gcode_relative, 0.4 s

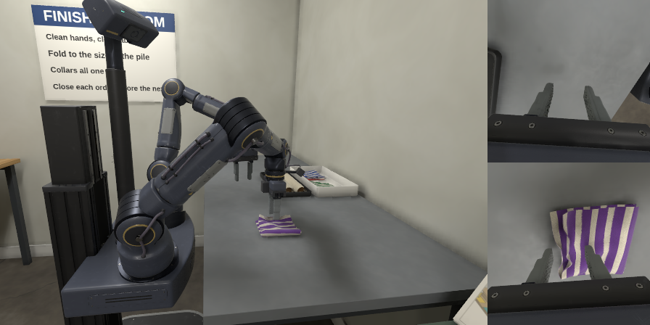R 452 -19 33, 0 -8 -100, 0 -100 8, 48. L 375 201 101, 0 0 -100, -97 -26 0, 46. Base. Camera 221 -826 401, 15 96 -22, 99 -15 1

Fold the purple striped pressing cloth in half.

T1 G91 G1 X-0.9 Y-6.1 Z8.4 A2.3 B-0.1 C0.0 S44.9
